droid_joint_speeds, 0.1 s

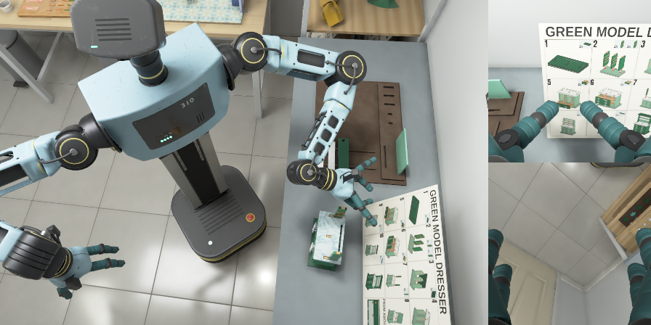R joints 45 102 -26 131 -70 99 126, 313 -356 438, 0 0 -100, 0 100 0, 112, tips 19 -66 131, 19 66 131, -19 66 131, -19 -66 131. L joints 53 60 -80 121 2 -105 -162, 494 357 305, 58 70 -42, 77 -64 0, 112, tips 18 92 115, 19 -92 115, -19 -18 131, -19 18 131. Torso joints 863. Base. Camera 627 -62 1261, -39 16 -91, 53 85 -7

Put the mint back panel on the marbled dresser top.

[0.20, 0.44, -0.26, 0.11, 0.19, -0.27, -0.24, 0.00, 0.000, 0.000, 0.000, 0.000, 0.000, 0.000, 0.000, 0.000, 0.000, 0.000, 0.000, 0.000, -0.01, 0.01, -0.02, 0.20, -0.05, -0.19, 0.03, 0.00, 0.000, 0.000, 0.000, 0.000, 0.000, 0.000, 0.000, 0.000, 0.000, 0.000, 0.000, 0.000, 0.000, 0.068, 0.046, 0.11]
